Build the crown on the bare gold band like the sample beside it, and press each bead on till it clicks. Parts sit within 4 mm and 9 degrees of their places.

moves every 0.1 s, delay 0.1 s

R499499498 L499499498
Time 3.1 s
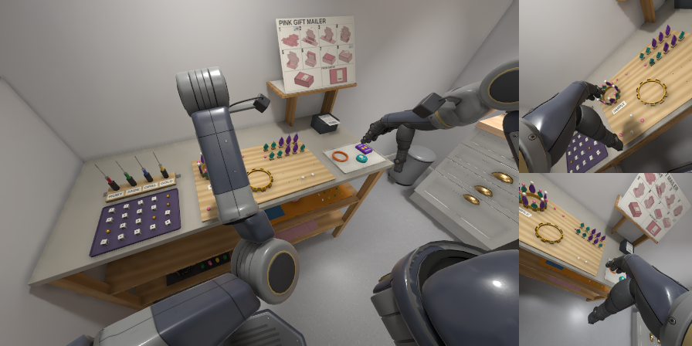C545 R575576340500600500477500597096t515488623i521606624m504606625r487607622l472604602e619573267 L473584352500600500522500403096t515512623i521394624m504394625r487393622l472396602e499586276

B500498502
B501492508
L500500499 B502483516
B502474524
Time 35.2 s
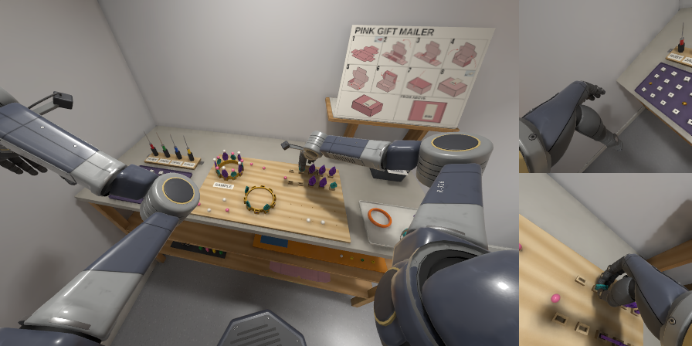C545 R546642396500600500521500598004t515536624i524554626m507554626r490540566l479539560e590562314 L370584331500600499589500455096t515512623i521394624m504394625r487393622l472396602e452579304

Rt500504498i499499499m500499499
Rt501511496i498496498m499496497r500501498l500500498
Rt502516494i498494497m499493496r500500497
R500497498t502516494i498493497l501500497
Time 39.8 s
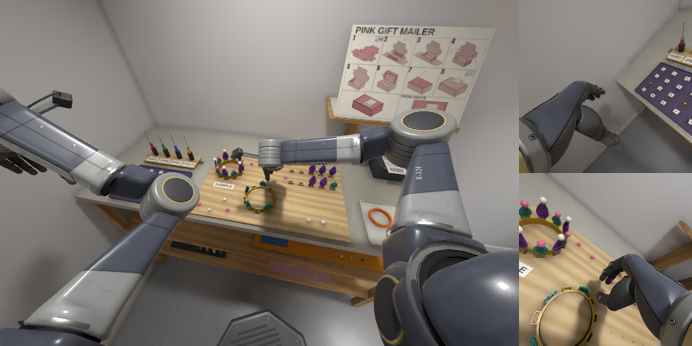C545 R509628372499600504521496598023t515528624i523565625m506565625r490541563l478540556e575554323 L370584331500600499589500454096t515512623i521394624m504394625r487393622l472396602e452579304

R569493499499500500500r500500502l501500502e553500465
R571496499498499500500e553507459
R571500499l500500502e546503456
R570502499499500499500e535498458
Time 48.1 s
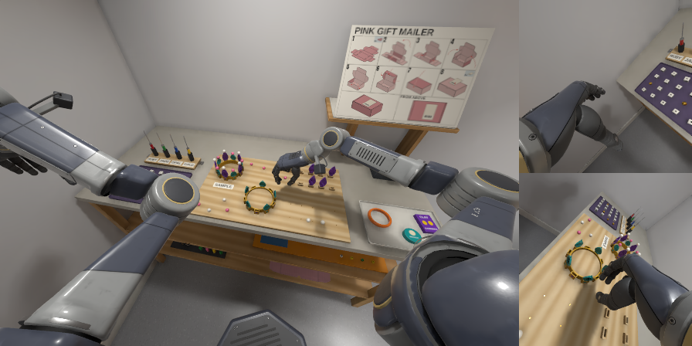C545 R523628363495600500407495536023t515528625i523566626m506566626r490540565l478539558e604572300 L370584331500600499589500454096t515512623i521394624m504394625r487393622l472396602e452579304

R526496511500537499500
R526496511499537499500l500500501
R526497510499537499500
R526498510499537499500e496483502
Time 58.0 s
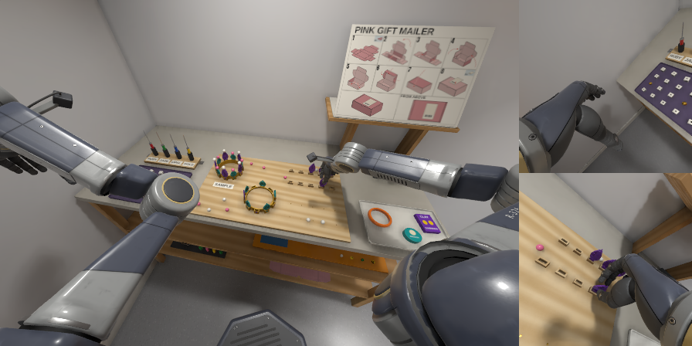C545 R564637374500600500520500598012t515533624i524559626m506561625r490541566l479539559e610560292 L370584331500600499589500454096t515512623i521394624m504394625r487393622l472396602e452579304

Rt500504500i500493499m500495500
Rt500504500m500495500
Rt500501500i500498500m500495500
Rt500503499i499499499m500499499
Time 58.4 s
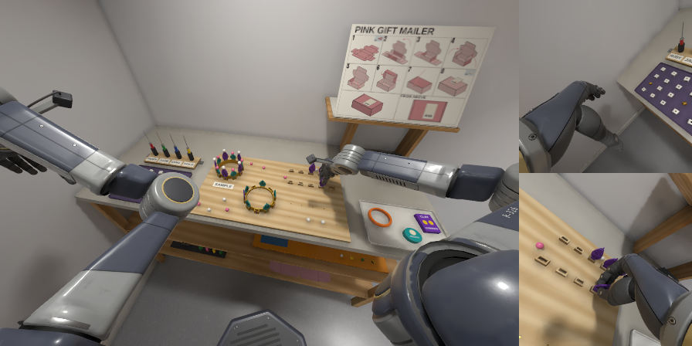C545 R564638374500600500520500598002t515536625i524552626m506555625r490541566l479539559e610561292 L370583331500600499589500454096t515512623i521394624m504394625r487393622l472396602e452579304

Rt501510496i498496498m500497497r500500498l500500499
Rt501517494i498493497m500495496r500500497l500500497
R500498499t501517494i498492497m500493497
R500489499i498491497r500500497
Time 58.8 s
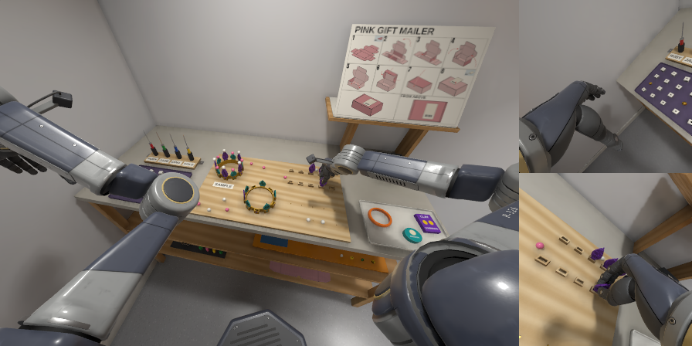C545 R564638374500600500520500598000t515538624i524552625m506554624r490541564l479540558e610561292 L370583331500600499589500454096t515512623i521394624m504394625r487393622l472396602e452579304

R498479498m499493497r500500497l501501498
R489475493l501501498
R478476488501501500500t502515494r500500497l500501498e495485505
R462476482e489484513
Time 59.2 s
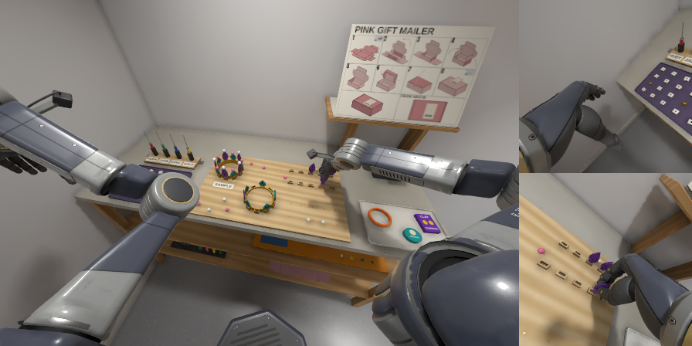C545 R562631373500600500520500598000t515538624i524552625m506553625r491540561l479540555e610557292 L370583331500600499589500454096t515512623i521394624m504394625r487393622l472396602e452579304

R449477477501501500500r499500497l500500498e482487522
R442480473501502500500e479495528
R440482472501502500500r500501498l500501498
R439486472
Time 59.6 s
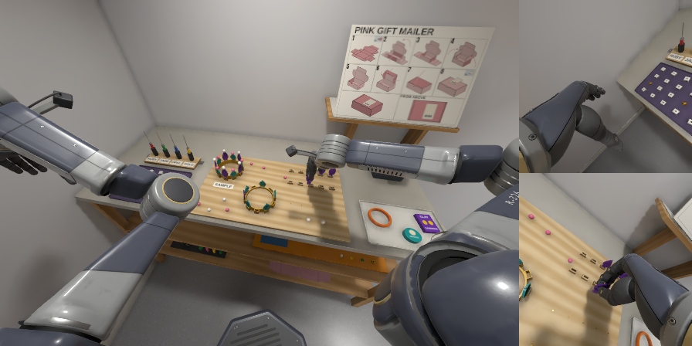C545 R542622364500600502523498597000t515538624i524552625m506553625r490540558l479541553e604552299 L370584331500600499589500455096t515512623i521394624m504394625r487393622l472396602e452579304

R438490471500502500500e457499540
R438497471501502500500r499501499l500500499e448500540
R439503472501502500500e443504537
R446515474500502501500e442515531
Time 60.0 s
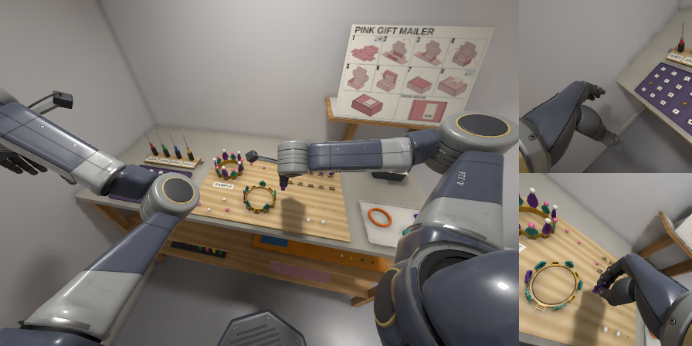C545 R515618352500600504525497597000t515538624i524552625m506553625r490541557l478542552e585552316 L370584331500600499589500455096t515512623i521394624m504394625r487393622l472396602e452579304

R455525478r500501499e447520523
R472530486e462520513
R487527493501500500500
R497516497
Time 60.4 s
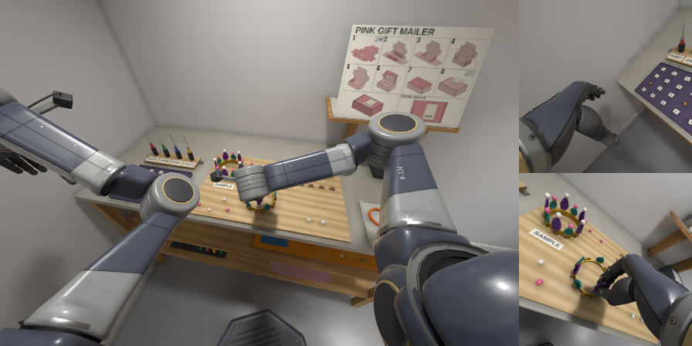C545 R496627343500600504527497596000t515538624i524552625m506553625r490542556l478541551e565558327 L370584331500600499589500454096t515512623i521394624m504394625r487393622l472396602e452579304

hold
hold
R500499499
hold
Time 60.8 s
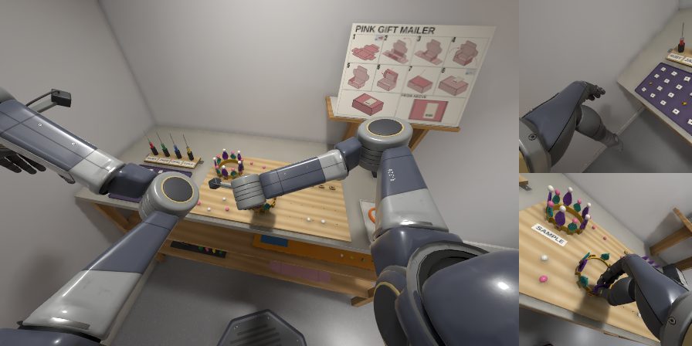C545 R495631343500600505527496596000t515538624i524552625m506553625r490543556l478541551e562561327 L370583331500600499589500454096t515512623i521394624m504394625r487393622l472396602e452578304

R500501498502501501500
R500504497503503502500
R500505497503502502500
R501505498
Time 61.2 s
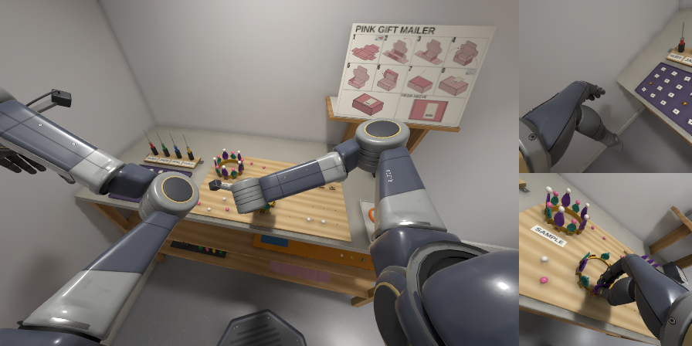C545 R495632342498600507530494595000t515538624i524552625m506553625r490543556l478541551e562562327 L370583331500600499589500454096t515512623i521394624m504394625r487393622l472396602e452578304

R501505499
R501505500
R500505500
R500505499
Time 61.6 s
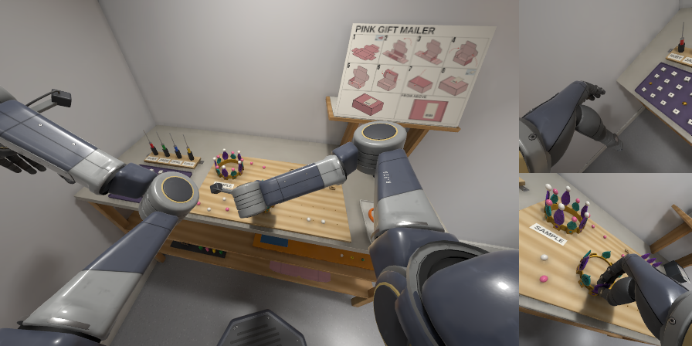C545 R495635342498600508530493595000t515538624i524552625m506553625r490543556l478541551e562563328 L370583331500600499589500454096t515512623i521394624m504394625r487393622l472396602e452578304

hold
R500501499
hold
hold
R500501499t502512496i498493497m500495497
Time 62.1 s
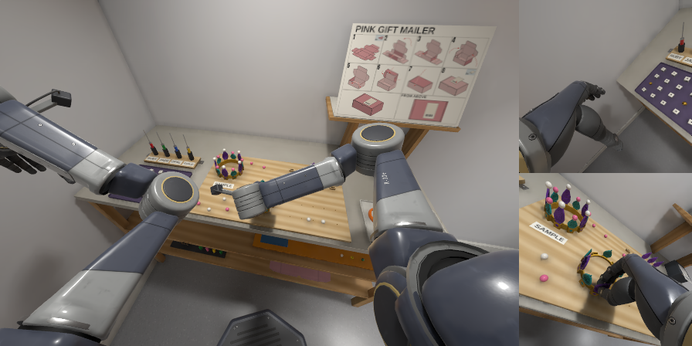C545 R495636343498600508530493595000t515538624i524552625m506553625r490543556l478541551e561564328 L370583331500600499589500454096t515512623i521394624m504394625r487393622l472396602e452578304

Rt501505499i499497499m500498499
Rt500499500i500501500m500501500
Rt500498500i500502500m500502500
R500494498t500497500i500503500m500503500
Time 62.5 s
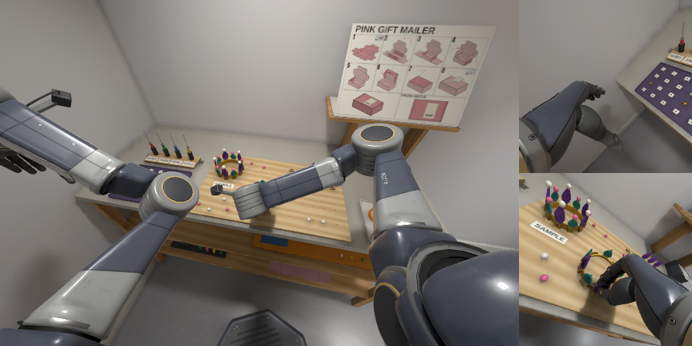C545 R495636343498600508529493595001t515537624i524552626m506554625r490543556l478541551e561565328 L370583331500600499589500454096t515512623i521394624m504394625r487393622l472396602e452578304

R500487498t500496500i500504500m500504500e501489500
R501477499t500491500i500512500m500510500r500498503l501498502
R502470501t500494500r500498506l501498505
R509474506t500496500r500499505l500499504
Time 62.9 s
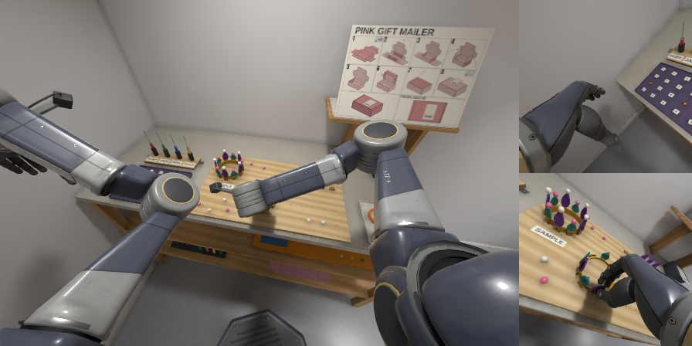C545 R495632342497600508529493595011t515532624i524557625m506559625r490542556l478541551e562562327 L370584331500600499589500454096t515512623i521394624m504394625r487393622l472396602e452579304

R518480514499499500500r500500503l500499503
R531487525498499499500r500500502l500500502e537486486
R542492534498498499500r500500502e545488480
R548495539r500500502l501500502e547493476
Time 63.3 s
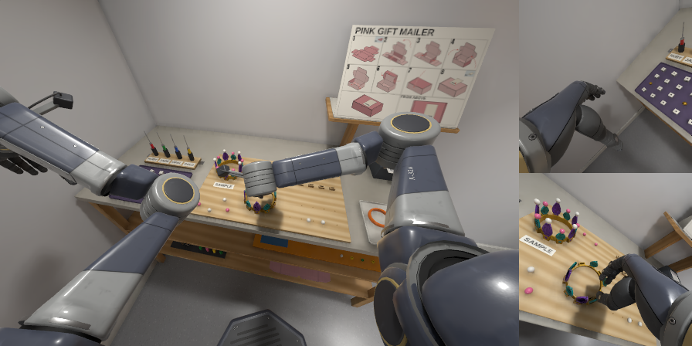C545 R503623349498600507529494596022t515528624i524565625m506565625r490541562l478539556e573556324 L370584331500600499589500454096t515512623i521394624m504394625r487393622l472396602e452579304

R550497541499498500500r500500502e542497475
R550501541498498499500r500500502l500500502e535501477
R550503541498498499500r500500502l500500502e528501479
R549504541499497499500e522503482
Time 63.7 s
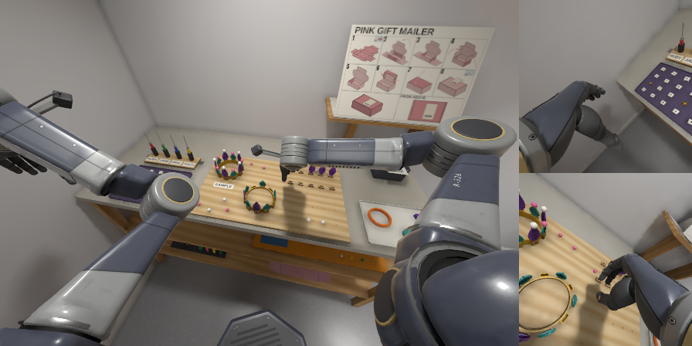C545 R524622367499600503526497597022t515528624i524565625m506565625r490541564l479539558e591554313 L370584331500600499589500454096t515512623i521394624m504394625r487393622l472396602e452579304

R549504541499497499500e516507487
R547506539e511511492
R544508536499498500500e506511496
R534510527e502509499
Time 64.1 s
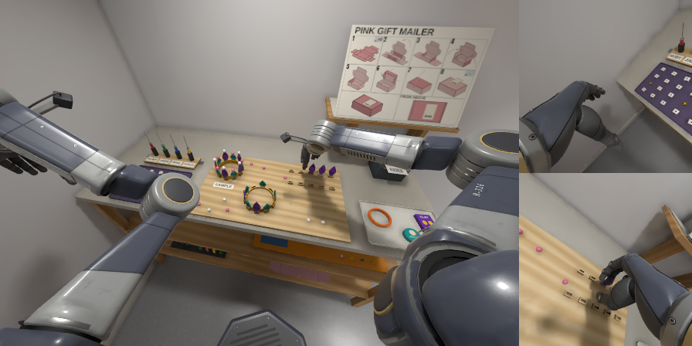C545 R546625385499600501522499597022t515528624i524565625m506565625r490541565l478539560e599557306 L370584331500600499589500455096t515512623i521394624m504394625r487393622l472396602e452579304

R523511518500499499500e499510502
R510516509
R502519502
R499513498
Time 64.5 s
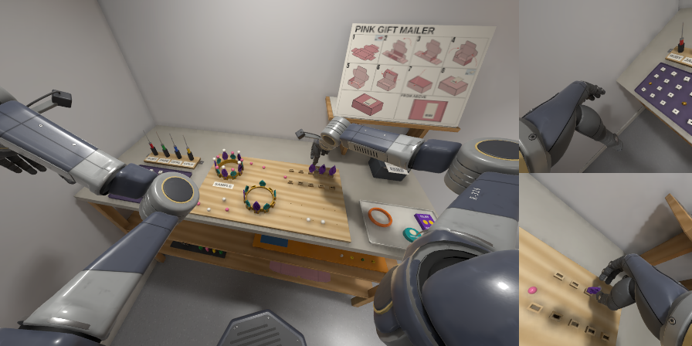C545 R557630394500600500520501598022t515528624i524565625m506565625r490541565l478539560e599560306 L370583331500600499589500455096t515512623i521394624m504394625r487393622l472396602e452578304

R499504498
hold
hold
hold
hold
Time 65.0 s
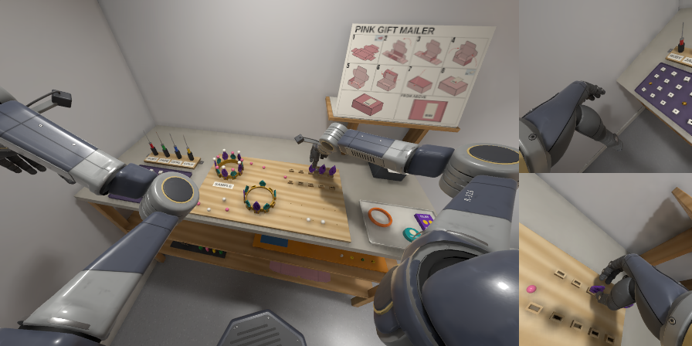C545 R557633394500600500520500598022t515528624i524565625m506565625r490541565l478539560e599562307 L370583331500600499589500455096t515512623i521394624m504394625r487393622l472396602e452578304

hold
R499498498
hold
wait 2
R500505499t500505500i499495500m500496500
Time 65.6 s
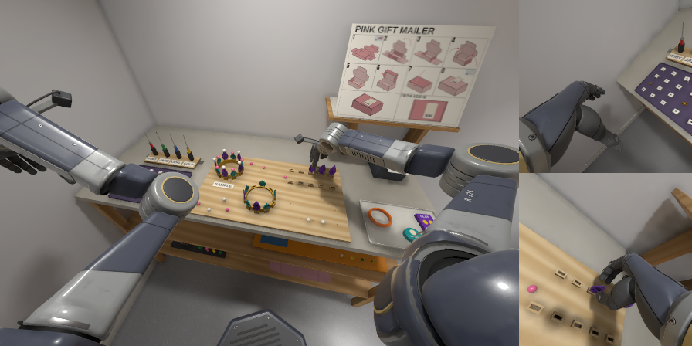C545 R557633394500600500520500598022t515528624i524565625m506565625r490541565l478539560e599562307 L370583331500600499589500454096t515512623i521394624m504394625r487393622l472396602e452579304

R500511499
R500512499i500494500m500496500
R499508499t500504500i500494500m500496500
R499504499t500504500i500494500m500496500
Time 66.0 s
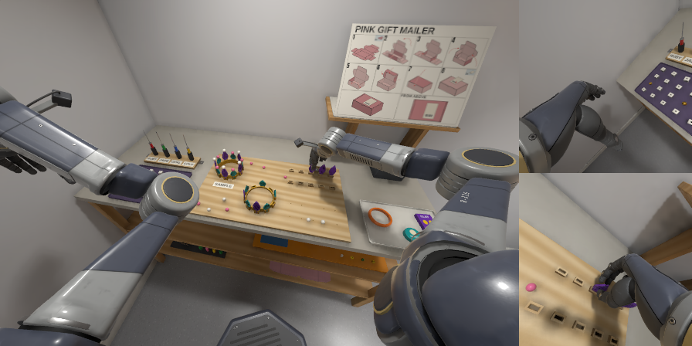C545 R557638394500600500520500598013t515533624i524560626m506561625r490541565l478539560e599565307 L370583331500600499589500454096t515512623i521394624m504394625r487393622l472396602e452578304

Rt500504500i500494500m500496500
Rt500504500i500494500m500496500
Rt500504500m500496500
Rt500503500i500496499m500496500
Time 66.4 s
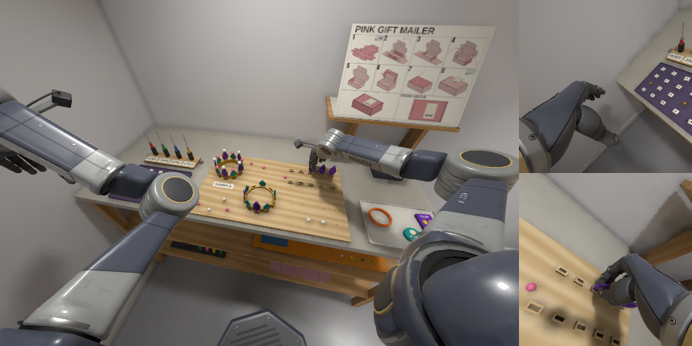C545 R557638394500600500520500598003t515537625i524553626m506556625r490541565l478539560e599566307 L370583331500600499589500454096t515512623i521394624m504394625r487393622l472396602e452579304

Rt500499500i500498499m500495500
Rt500504499i499496499m500499500
R500498499t501512496i498494498m500498498r500500499l501500498
R500489499t502519493i497491497m499496497r500500497e498492502
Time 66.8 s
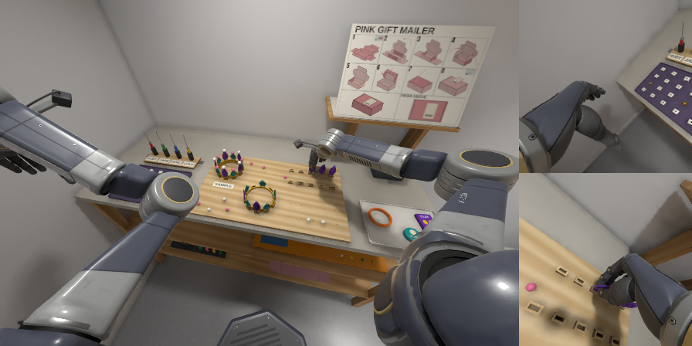C545 R557638394500600500520500598001t515536625i524552626m506554625r490541565l478539560e599566307 L370583331500600499589500454096t515512623i521394624m504394625r487393622l472396602e452579304

R498479498t502519493i497490496m499493496l501500497
R490477495500498500500r500500497
R479480491500495500500r500500497l501500497
R465479486501491500500e495489504
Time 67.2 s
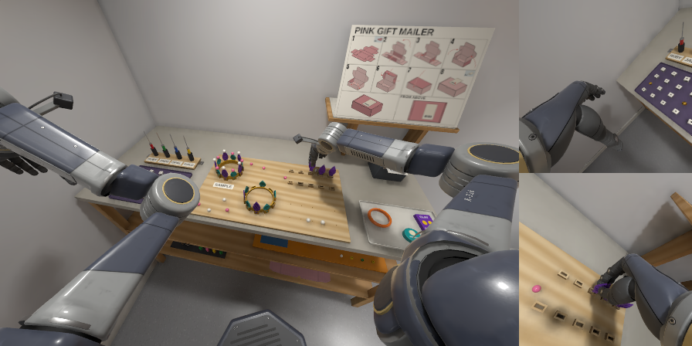C545 R554631393500600500518500598000t515539624i524552626m506554625r490541562l479539557e599562307 L370584331500600499589500454096t515512623i521394624m504394625r487393622l472396602e452579304

R452477482501488501500r500500497l500500498e492487506
R444479479501487501500l500500498e487488510
R442482477501487501500r500501497l500500498e485491512
R441484477502486501500e482493514
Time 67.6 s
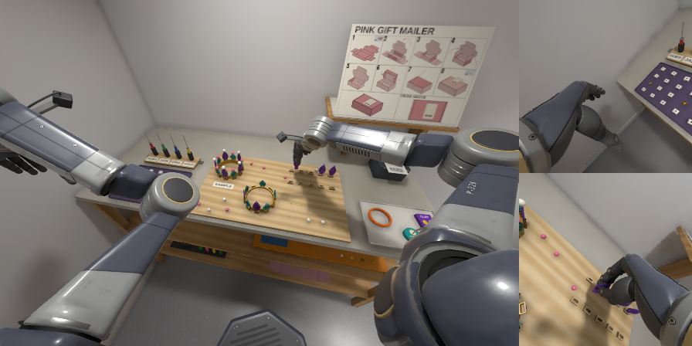C545 R533622385499600502501498600000t515539624i524552626m506554625r490540559l479539554e596556309 L370583331500600499589500455096t515512623i521394624m504394625r487393622l472396602e452579304

R441489477502486501500l500501498e479497516
R440495478501486501500r499501498e476502518
R441502478501486501500e473506519
R449514480501487501500e475512517
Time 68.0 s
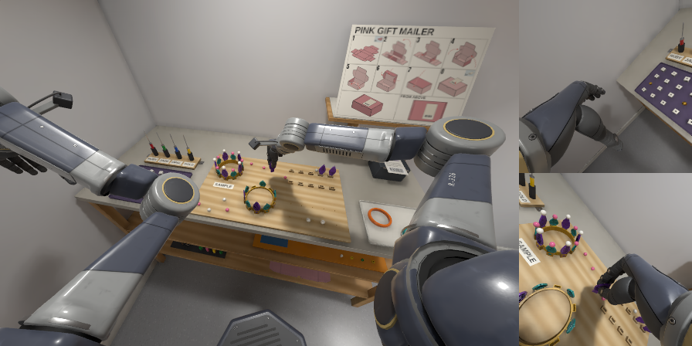C545 R507619376497600503480496598000t515539624i524552626m506554625r490542557l479540552e587555316 L370584331500600499589500455096t515512623i521394624m504394625r487393622l472396602e452579304

R460524484501490501500r500501499l500501500e476517515
R475528490500494501500e484518510
R489526495500497501500e492516505
R497515497e497510502
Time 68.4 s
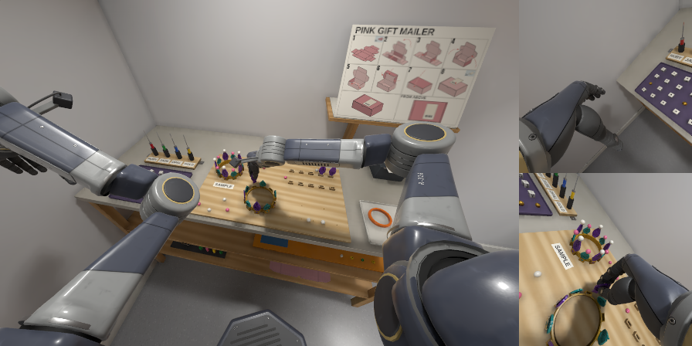C545 R492629371496600504467495594000t515539624i524552626m506554625r490543556l478541551e578560322 L370584331500600499589500454096t515512623i521394624m504394625r487393622l472396602e452579304

R500504498e498504501
Re501502500
hold
hold
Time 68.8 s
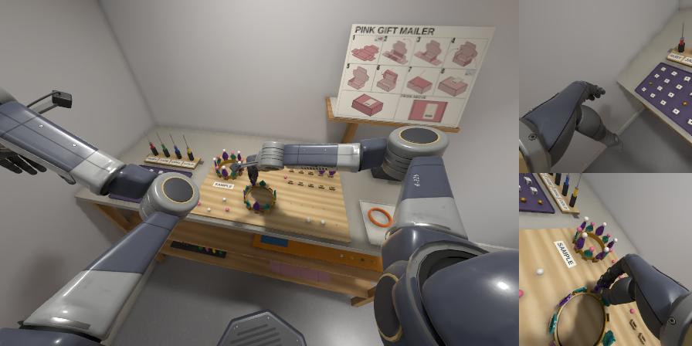C545 R492632370495600504467495594000t515539624i524552626m506554625r490543556l478541551e577563322 L370584331500600499589500454096t515512623i521394624m504394625r487393622l472396602e452579304

hold
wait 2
R501499500
hold
hold
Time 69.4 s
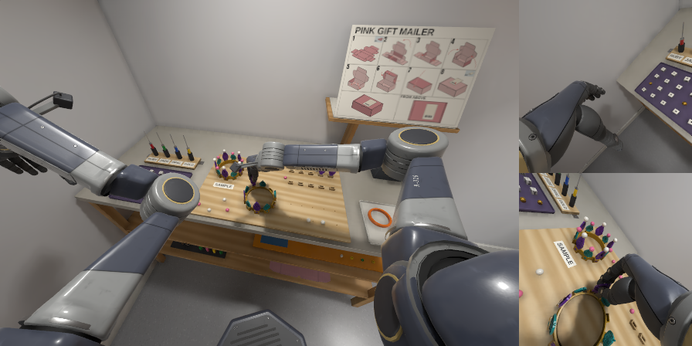C545 R492632371495600504467495594000t515539624i524552626m506554625r490543556l478541551e577563322 L370584331500600499589500454096t515512623i521394624m504394625r487393622l472396602e452579304

hold
R500500499500502500500
R500503498501505501500
R499505498501505501500
